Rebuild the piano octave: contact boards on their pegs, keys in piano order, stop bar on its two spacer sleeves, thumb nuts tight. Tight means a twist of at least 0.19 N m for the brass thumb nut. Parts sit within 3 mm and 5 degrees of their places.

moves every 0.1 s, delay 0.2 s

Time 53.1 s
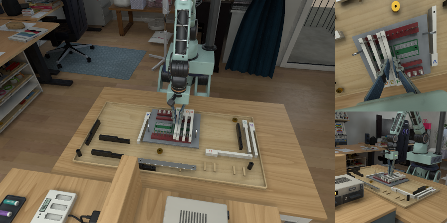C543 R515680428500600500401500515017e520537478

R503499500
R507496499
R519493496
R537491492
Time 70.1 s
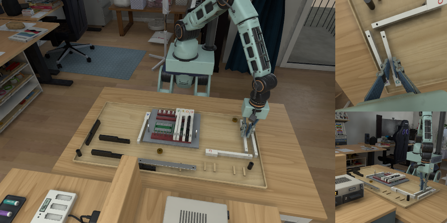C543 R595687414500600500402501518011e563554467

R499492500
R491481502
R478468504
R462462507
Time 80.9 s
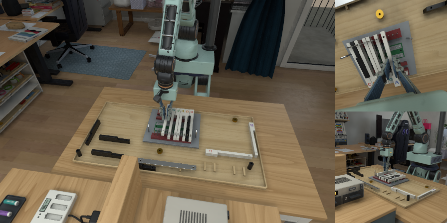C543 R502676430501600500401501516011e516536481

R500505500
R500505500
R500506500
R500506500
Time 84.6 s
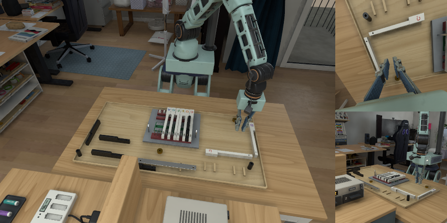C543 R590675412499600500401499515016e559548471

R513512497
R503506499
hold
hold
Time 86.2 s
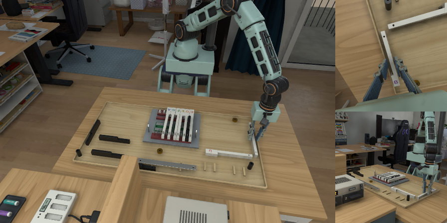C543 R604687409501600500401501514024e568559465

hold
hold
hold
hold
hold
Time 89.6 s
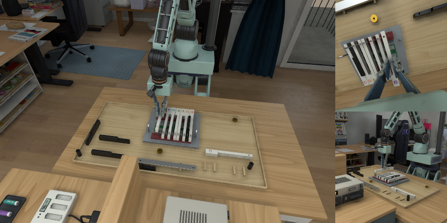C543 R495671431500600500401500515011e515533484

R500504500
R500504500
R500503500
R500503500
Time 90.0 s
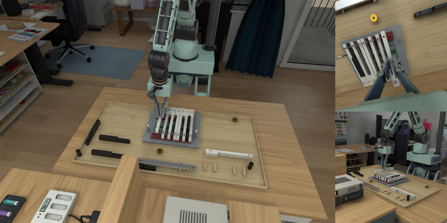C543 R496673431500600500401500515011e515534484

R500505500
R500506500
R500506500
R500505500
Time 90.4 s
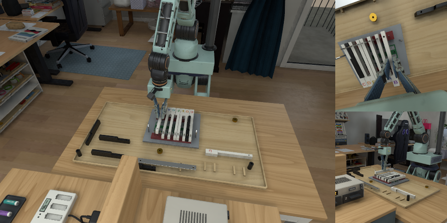C543 R496675431500600500401500515011e515535482

R500505500
R500506500
R500506500
R500505500
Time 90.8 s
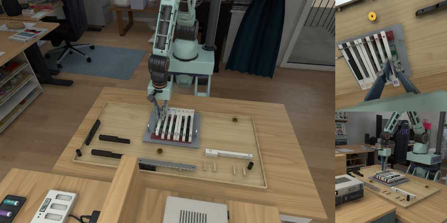C543 R496677431500600500401500515011e514536480

R500505500
R500506500
R500506500
R500505500
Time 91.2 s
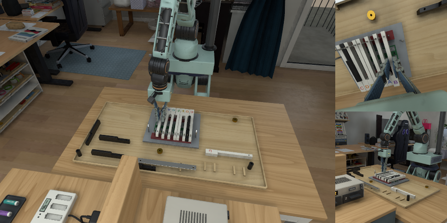C543 R496679431500600500401500515011e514537479

hold
hold
R500500500500500499510
R500500500500500499505
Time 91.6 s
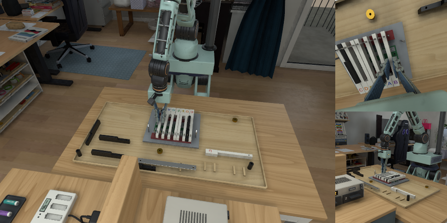C543 R496681431500600500401500515011e513538478

hold
R501497500
R502492499
R509483495500495501500
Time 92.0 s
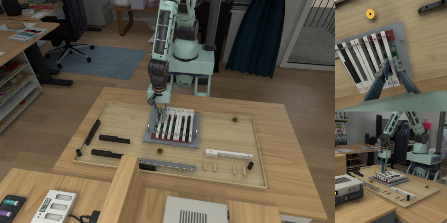C543 R496681431501600500401501515016e512538478

R520475487500487501500
R535477479500479500500
R548487472501472500500
R555496467501467500500
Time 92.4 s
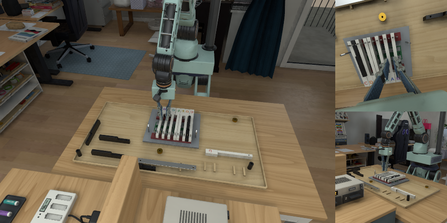C543 R504672426500600499400500497016e517535482

R558499466500466500500
R557500467500467500500
R559500466499466499500
R558501465499466499500
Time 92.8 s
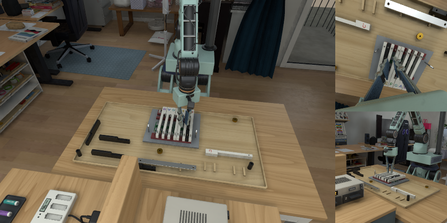C543 R529671412500600500414500450016e524539474

R556500466499466500500
R557502466500466500500
R556504467500467499500
R549513471499471499500
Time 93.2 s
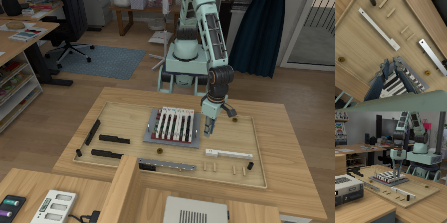C543 R551671399500600500445500417016e530545467

R538524478499478500500
R524526486499486500500
R510519494499494499500
R502510498
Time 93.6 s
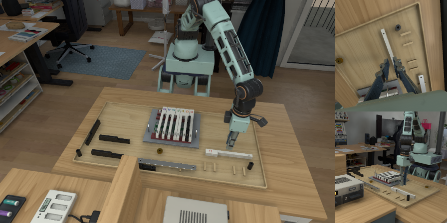C543 R571678388499600501481501402016e537559455

hold
R499501500499500500500
hold
R500500500500500500508
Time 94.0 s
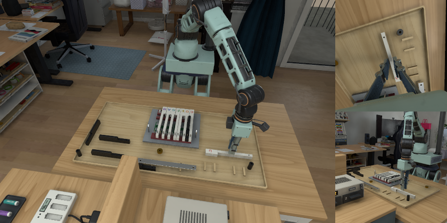C543 R572682387500600500484500401016e539563453

R500502500
R500505501
R499508501
R499511500
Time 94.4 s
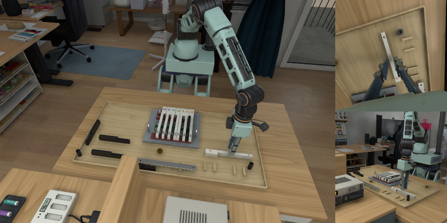C543 R572683388500600500484500401024e539563452

R500511500
R500507500
R500503500
hold
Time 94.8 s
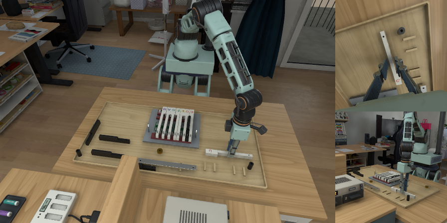C543 R572687388500600500484500401024e539565451

hold
hold
R500500500500500500476
hold
hold
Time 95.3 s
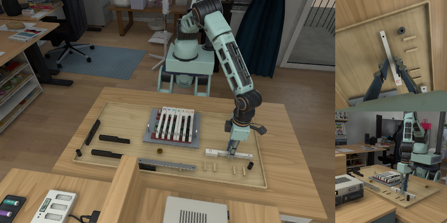C543 R572687388500600500484500401024e539565451

hold
hold
hold
R500499500
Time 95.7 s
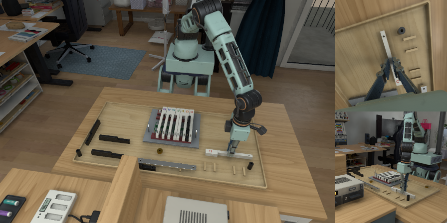C543 R572687388500600500484500401011e539565451

R500494500
R498486501500501500500
R491473505500505500500
R480462511500511500500
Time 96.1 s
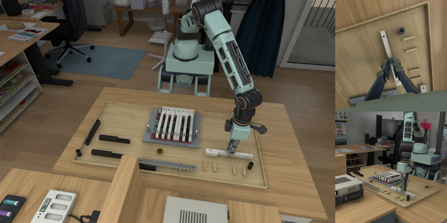C543 R572684388500600500484500401011e539564452

R464457521501520499500
R451462528501528500500
R445476532501531500500
R442488533501533500500
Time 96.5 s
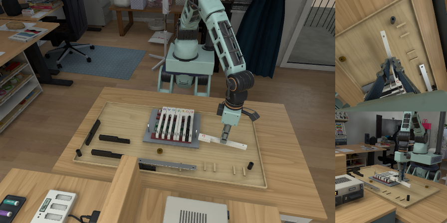C543 R558668396501600499457499410011e532548464

R440496534501534500500
R442499533501533500500
R443500533501532500500
R443500533501532501500
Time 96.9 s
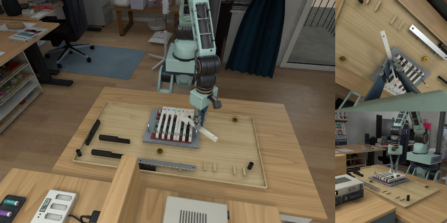C543 R535665408501600499423500437011e526539474

R443501533501532501500
R444502532501532500500
R447508530501531500500
R454514527501527500500
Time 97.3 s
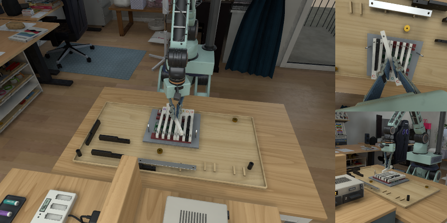C543 R510665422501600499402501481011e520533484

R470515517501517501500
R485511508500508501500
R494505503500503501500
hold
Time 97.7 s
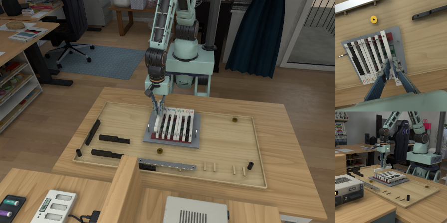C543 R493670431501600500401501514011e514533485

hold
hold
R501500500
R501502500
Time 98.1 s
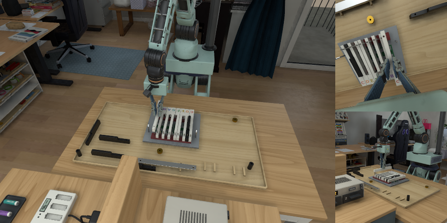C543 R492671432500600500401500516011e513534485

R500504500501499500500
R500504500
R500503500500500500500
R500503500
R500504501
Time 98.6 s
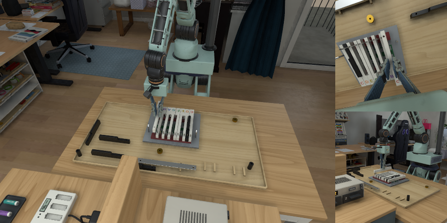C543 R492672432500600501401500515011e513534484

R500505500
R500505500
R500505500
R500505500
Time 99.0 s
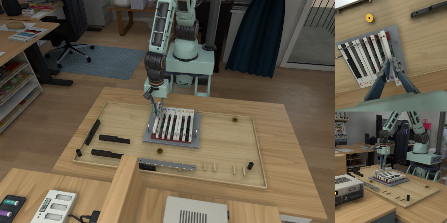C543 R492674432500600500401500515011e512535482

R500506500
R500506500
R500505500
R500505500
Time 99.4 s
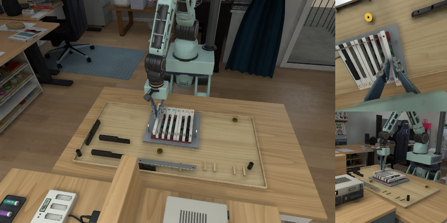C543 R492677432500600500401500515011e512536481

R500506500
R500506500
R500504500
hold
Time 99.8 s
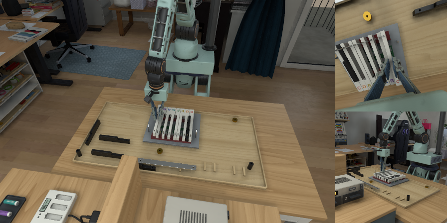C543 R492679432500600500401500515011e511538479

hold
R500501500500500500510
R500501500500500500505
hold
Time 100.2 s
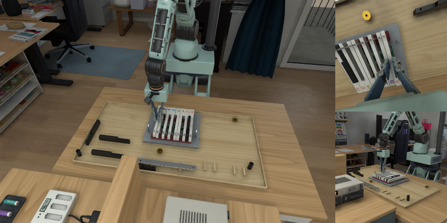C543 R492680432500600500401500515011e511538479

hold
R500499499
R500494498500499500500
R497486491500493500500
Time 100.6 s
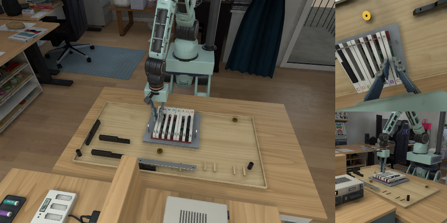C543 R492680432500600500401500515016e511538479

R492479477500482500500
R486479460500470500500
R482488447501460500500
R479495438500454500500
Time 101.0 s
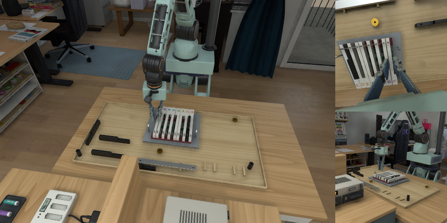C543 R490673425500600500400500497016e510537480

R479500435500452500500
R478501435499451500500
R478502435499451500500
R480507441499456500500
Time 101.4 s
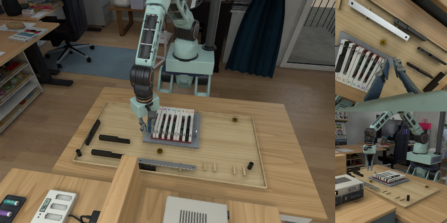C543 R480671394501600501432501427016e498554466

R485516451498463500500
R489521465498473500500
R494518483498487501500
R499511493
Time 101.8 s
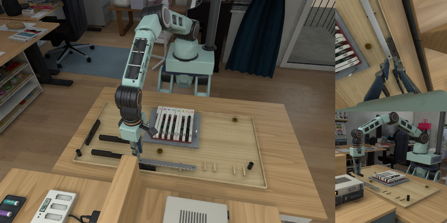C543 R474675375501600501477501403016e493572456

R501505498499499501500
hold
hold
hold
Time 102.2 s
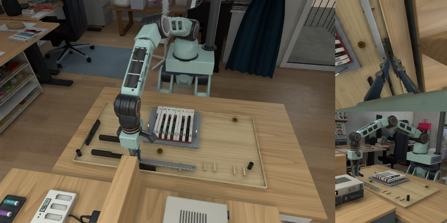C543 R473679372500600500485500401016e493579452

R499504500500501500507
R498508500500501499500
R498512500
R499513500
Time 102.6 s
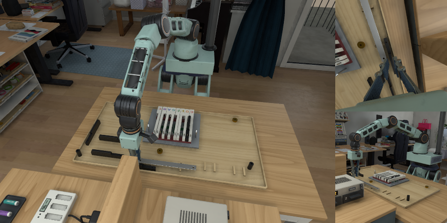C543 R473680372500600500484500401022e492580452

R500511500
R500507500
R500503500
hold
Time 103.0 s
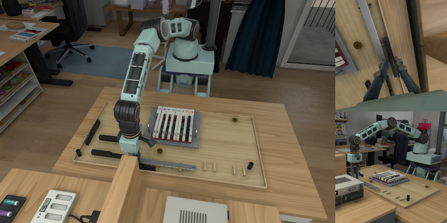C543 R472685372501600500484500401023e492583451

hold
hold
R500500500500501500477
hold
hold
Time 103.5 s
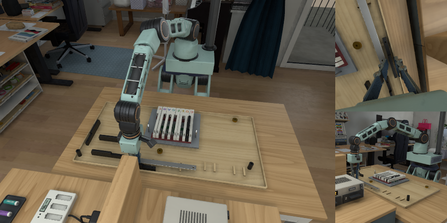C543 R473686372501600500484500401023e492583451

hold
hold
hold
R500497500
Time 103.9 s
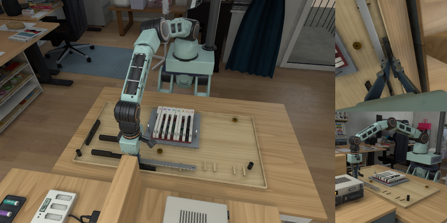C543 R473686372501600500483500401010e492583451

R501492501
R506481506500505500500
R514468515500512500500
R525461527500522500500
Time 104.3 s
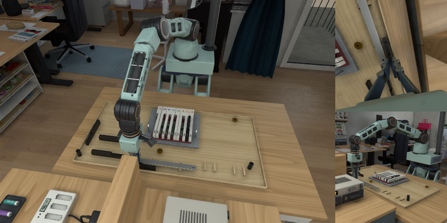C543 R473683372501600500482500402010e492582452

R536464538500533500500
R544475546501539500500
R546488549502541500500
R548496550502543499500
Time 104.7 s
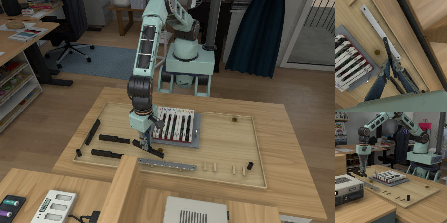C543 R488667388500600498440498420010e501554464

R547499549501542499500
R546500549501542499500
R545500548501541499500
R540502541501536499500
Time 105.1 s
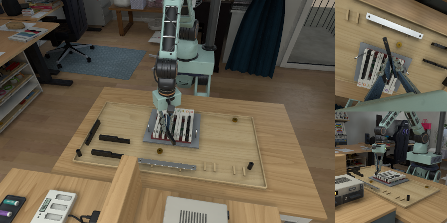C543 R505666407500600499407499464010e512541474

R531505532501528500500
R518507519501517500500
R509507509501508499500
R502505502
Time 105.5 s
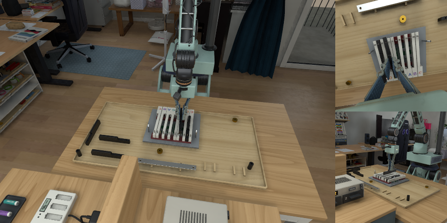C543 R520668424500600499401500512010e524533483

hold
hold
hold
R500500500
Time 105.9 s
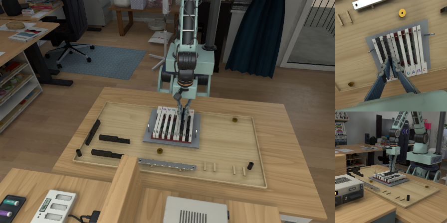C543 R522670425500600500401500515010e525533483

R500501499
R501501497
R501502495
R501502495499500500500
hold
R500501500
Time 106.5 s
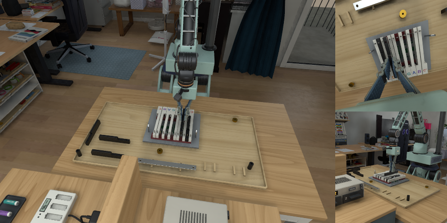C543 R522670424500600500401500515010e525534482

R500502500
R500503500
R500503500
R500504500
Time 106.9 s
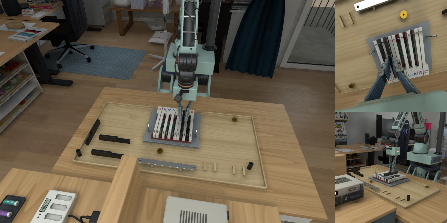C543 R522671423500600499401501515010e525534481

R500505500
R500505500
R500505500
R500506500
